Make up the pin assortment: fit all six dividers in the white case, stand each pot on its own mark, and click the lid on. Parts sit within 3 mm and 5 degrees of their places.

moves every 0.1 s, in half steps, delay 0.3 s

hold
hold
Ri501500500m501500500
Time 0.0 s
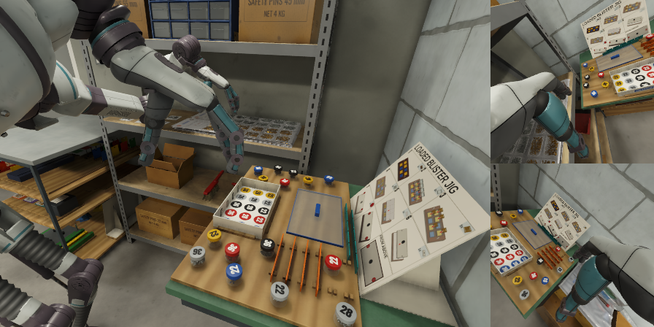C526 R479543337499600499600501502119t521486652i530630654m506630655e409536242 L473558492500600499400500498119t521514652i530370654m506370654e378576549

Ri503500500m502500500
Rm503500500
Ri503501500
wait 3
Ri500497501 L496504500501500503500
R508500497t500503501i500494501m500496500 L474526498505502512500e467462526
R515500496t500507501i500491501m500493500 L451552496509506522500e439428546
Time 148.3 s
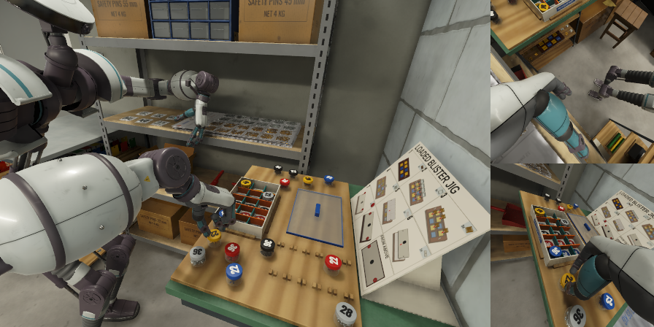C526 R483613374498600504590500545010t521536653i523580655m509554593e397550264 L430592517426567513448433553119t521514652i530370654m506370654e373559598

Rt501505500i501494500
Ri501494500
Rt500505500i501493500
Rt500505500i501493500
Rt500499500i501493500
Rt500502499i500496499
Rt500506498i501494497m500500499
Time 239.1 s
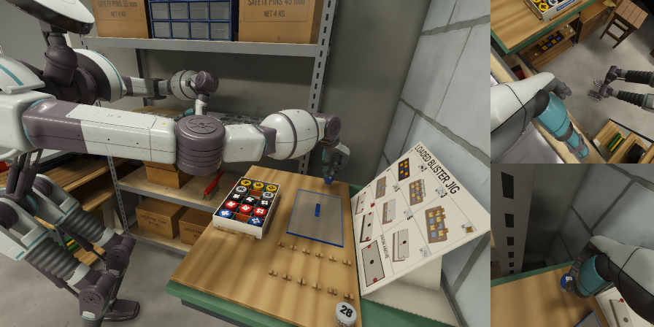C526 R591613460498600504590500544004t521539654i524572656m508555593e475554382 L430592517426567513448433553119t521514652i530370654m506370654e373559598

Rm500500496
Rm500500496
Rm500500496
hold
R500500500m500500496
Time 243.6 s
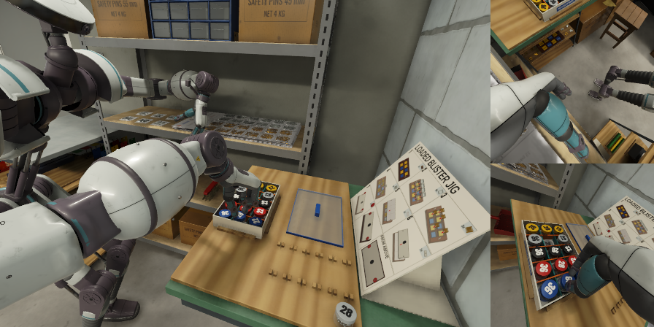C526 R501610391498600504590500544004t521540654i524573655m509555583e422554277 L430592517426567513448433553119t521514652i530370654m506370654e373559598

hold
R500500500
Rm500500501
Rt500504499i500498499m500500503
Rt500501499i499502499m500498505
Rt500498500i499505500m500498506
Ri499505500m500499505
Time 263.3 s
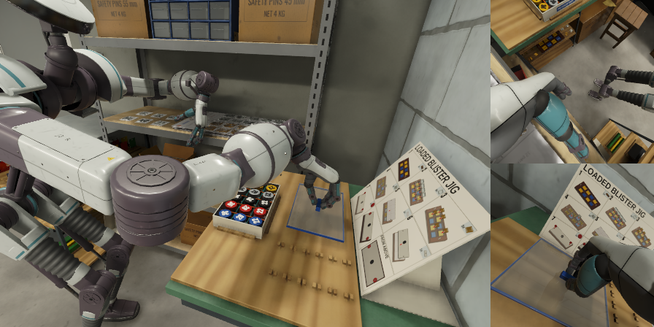C526 R565611410505600498595495468008t522544652i533572654m510572654e465557329 L430592517426567513448433553119t521514652i530370654m506370654e373559598

R380496507e479504458
R379500509e480504463
R380502507e482504469
R385504507e484508474
R392504506e486510479
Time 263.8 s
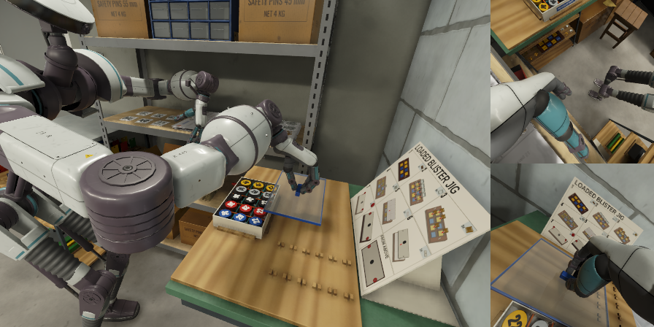C526 R544600412506600499595494468008t522544652i533572654m510572654e461552320 L430592517426567512448433553119t521514652i530370654m506370654e373559598

R405508506t502526490m498486493e489510486
R421512505e493512492
R445522504e495516497
R465526503e496514498
R484518501
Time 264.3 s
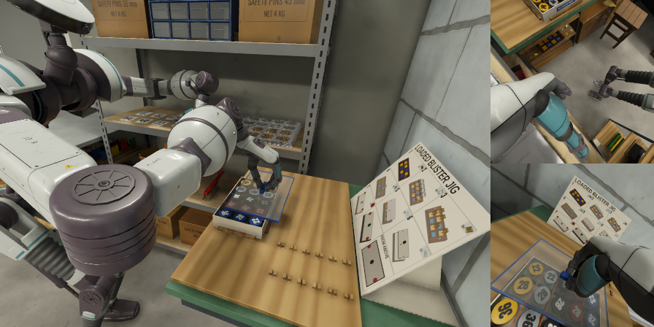C526 R517601414506600499595494468008t522544652i533572654m509572654e457554313 L430592517426567512448433553119t521514652i530370654m506370654e373559598

R495508502
hold
hold
hold
R500506500500496500500
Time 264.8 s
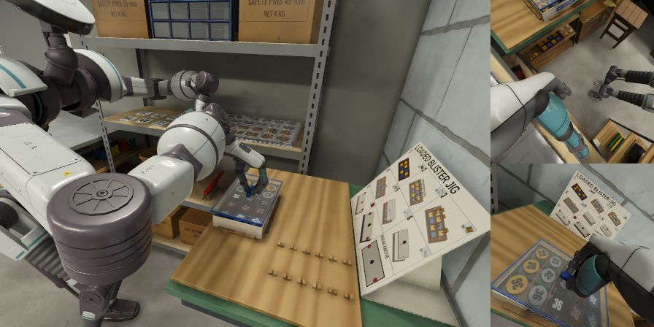C526 R508605415505600498595495468008t522544653i533572654m508572654e456557312 L430592517426567513448433553119t521514652i530370654m506370654e373559598

R500512500500494500500
R498514499
R500508500
hold
R500500500
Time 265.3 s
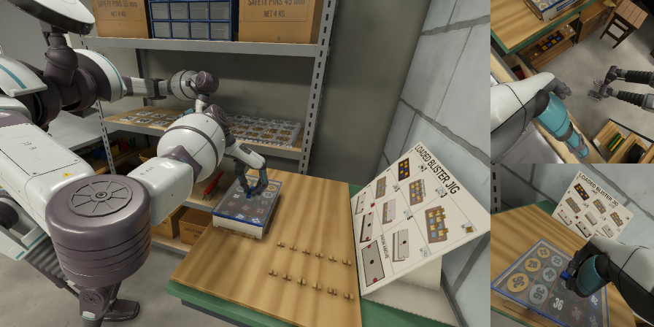C526 R509606415505600498595495470008t522544653i533572654m508572654e455557311 L430592517426567513448433553119t521514652i530370654m506370654e373559598

hold
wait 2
R500500500501500498500
R500502500
R500504500
R500506500
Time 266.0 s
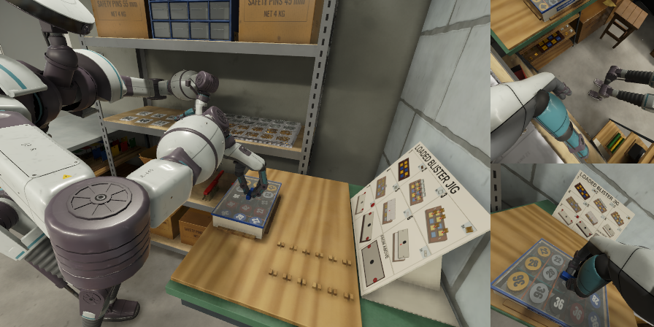C526 R508607415505600499595495470008t522544653i533572654m508572654e455558311 L430592517426567513448433553119t521514652i530370654m506370654e373559598

R500506500
R500506500
hold
hold
hold
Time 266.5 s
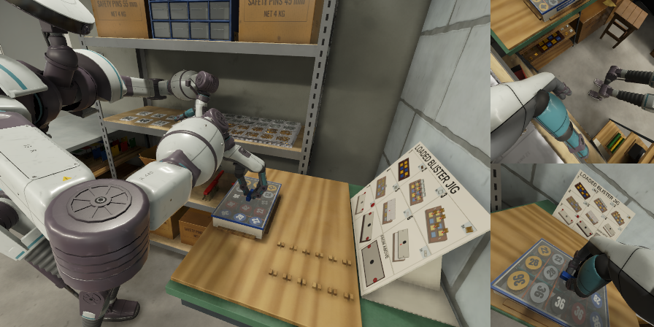C526 R508609415505600499595494470008t522544653i533572654m508572654e455559311 L430592517426567513448433553119t521514652i530370654m506370654e373559598

R500506500
R500510500
R500516500
R500522500
R500528500
R500534500
R500538500
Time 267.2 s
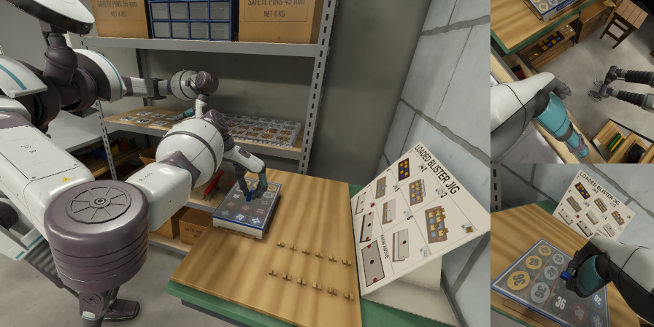C526 R509609415506600499595494470008t521544652i533572654m508572654e455560311 L430592517427567513448433553119t521514652i530370654m506370654e373559598

R500540500t503527490m500487495e497510501
R500540500
hold
hold
hold
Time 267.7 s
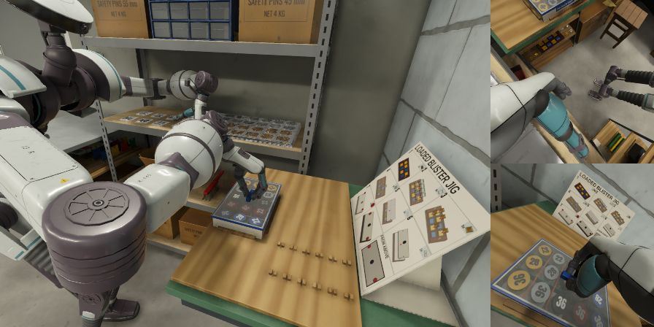C526 R508610415507600499595493470007t521544652i533572654m508572653e454560311 L429591517427567513448433553119t521514652i530370654m506370654e373559598

R500528500
R500518500
R500510500
R500502500
R500498500
R499494502
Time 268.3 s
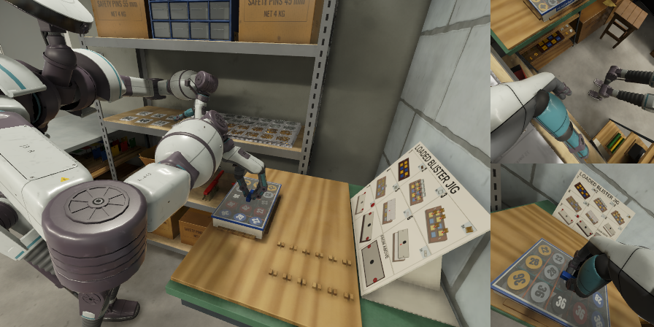C526 R508610415506600499595494470008t522544652i533572654m510572654e454560311 L430592517427567513448433553119t521514652i530370654m506370654e373559598

R499492502
R499490502
hold
hold
R500494500
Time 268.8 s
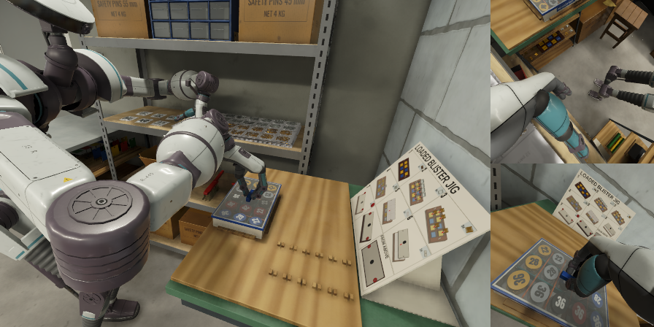C526 R508609415505600499595495470008t522544653i533572654m510572654e455560311 L430592517426567513448433553119t521514652i530370654m506370654e373559598

hold
hold
hold
R500498500
R500502500
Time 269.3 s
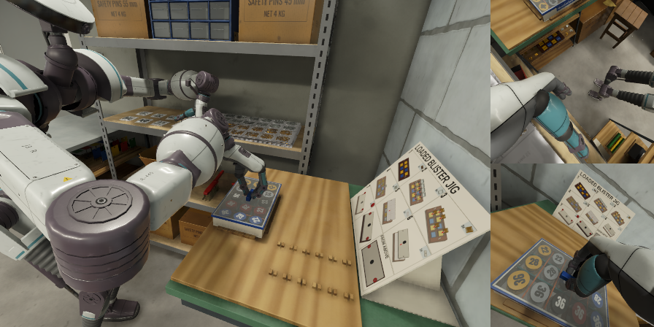C526 R508609415505600499595494470008t522544653i533572654m510572654e455559311 L430592517426567513448433553119t521514652i530370654m506370654e373559598

R500504500
R499504502
hold
hold
R499504502t501514496i499493498m499493497
Rt500499500i500499500m500499500
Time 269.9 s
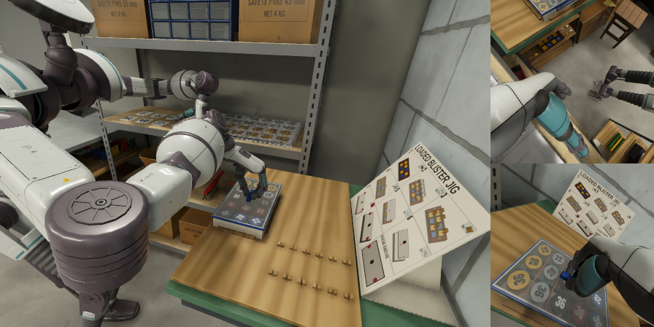C526 R509609415506600499595494470008t522544653i533572654m510572654e455560311 L430592517427567513448433553119t521514652i530370654m506370654e373559598

Ri500501500m500501500
hold
Rt500500499i500501500m500501500
Rt500499500i500501500m500501500
Rt500495500i500505500m500505500
Rt500491500i500510499m500510499
Rt500486501i500513500m499513500
Rt500482500i500512500m499512500
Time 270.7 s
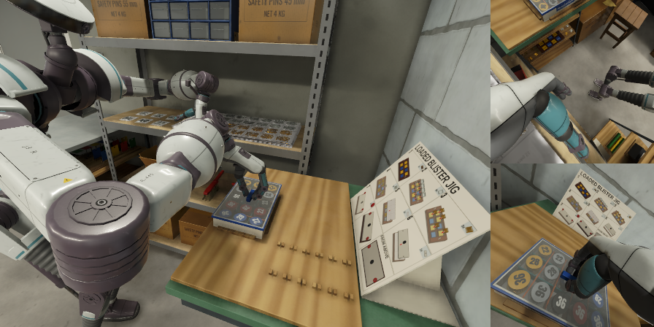C526 R509610415506600499595494470013t521541653i533575655m510575655e455560311 L430592517426567513448433553119t521514652i530370654m506370654e373559598

Rt500480500i500511501m500510501
Rt500482499i500506500m500506500
Rt500487500
Rt500492500
Rt500496501
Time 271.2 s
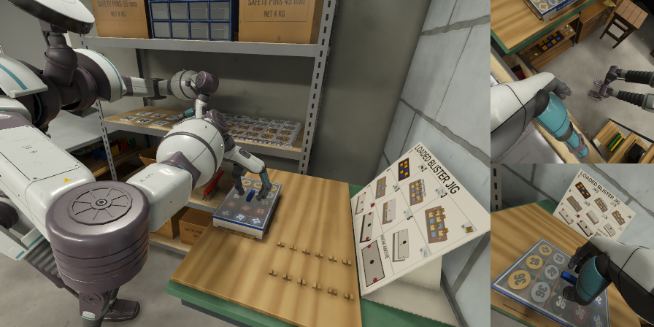C526 R508609415505600499595494470048t522523653i533592655m509591655e455560311 L430592517426567513448433553119t521514652i530370654m506370654e373559598

Rt500499501
Rt500501501
Rt500502500
R498490499t500503500e503486499
R501464498t500504500
R501432498t500505500
R500412500t500504500e510456503
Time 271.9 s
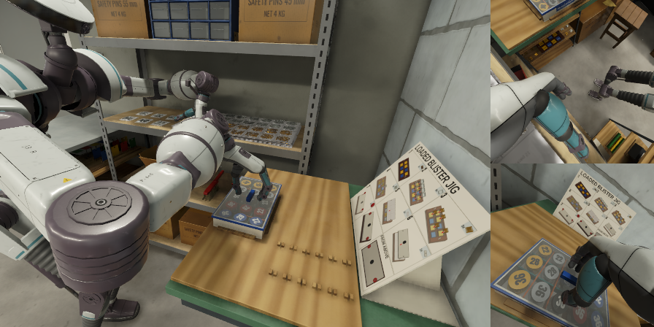C526 R508609415505600499595495470056t522516653i533593654m509593654e455560311 L430592517426567513448433553119t521514652i530370654m506370654e373559598

R500410500t500503500e511454505
R502416501e510454503
R500434500
R500450500
R500468500
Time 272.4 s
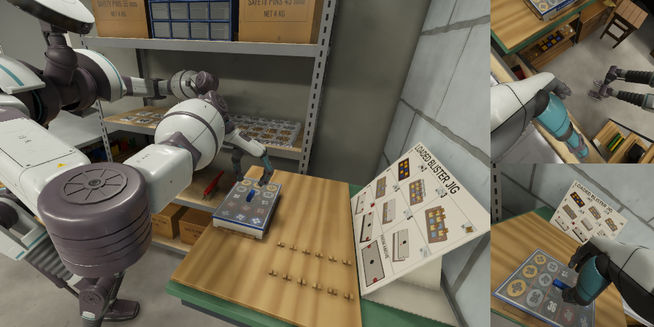C526 R508594415506600499595494470051t522521653i533593654m509593654e456551311 L430592517426567513448433553119t521514652i530370654m506370654e373559598

hold
hold
hold
R500500500
hold
